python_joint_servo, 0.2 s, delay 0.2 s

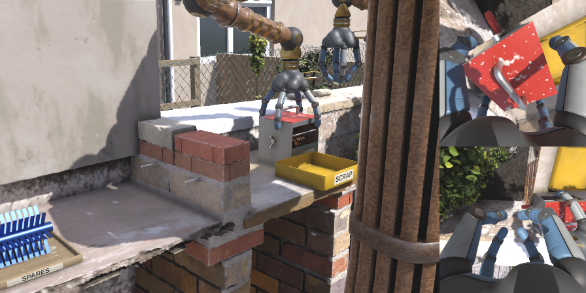R joints 70 80 -86 115 83 -97 -14, 597 -388 291, 0 0 -100, 53 85 0, 40, tips 0 -30 178, 30 0 179, 0 30 178, -30 0 179. L joints 2 87 -107 85 88 -73 114, 613 -177 152, 0 0 -100, -86 -50 0, 190, tips 0 105 179, 105 0 179, 0 -105 179, -104 0 179. Torso joints 394. Base. Camera -693 857 488, 84 -48 -25, -50 -87 -1
right.servo_j([1.227, 1.399, -1.500, 2.013, 1.442, -1.701, -0.242])
right.gripper.move(0.040)
right.move_thumb(0.000, -0.030, 0.178)
right.move_index(0.030, 0.000, 0.179)
right.move_middle(0.000, 0.030, 0.178)
right.move_ring(-0.030, 0.000, 0.179)
left.servo_j([0.030, 1.510, -1.866, 1.483, 1.532, -1.267, 1.997])
left.gripper.move(0.190)
left.move_thumb(0.000, 0.105, 0.179)
left.move_index(0.105, 0.000, 0.179)
left.move_middle(0.000, -0.105, 0.179)
left.move_ring(-0.104, 0.000, 0.179)
torso.move(0.394)
base.move(0.000, 0.000, 0.000)

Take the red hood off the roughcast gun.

right.servo_j([1.227, 1.402, -1.496, 2.014, 1.446, -1.704, -0.241])
left.servo_j([0.042, 1.568, -1.832, 1.515, 1.581, -1.305, 2.002])
left.gripper.move(0.188)
left.move_thumb(0.000, 0.103, 0.179)
left.move_index(0.102, 0.000, 0.179)
left.move_middle(0.000, -0.103, 0.179)
left.move_ring(-0.102, 0.000, 0.179)
torso.move(0.392)
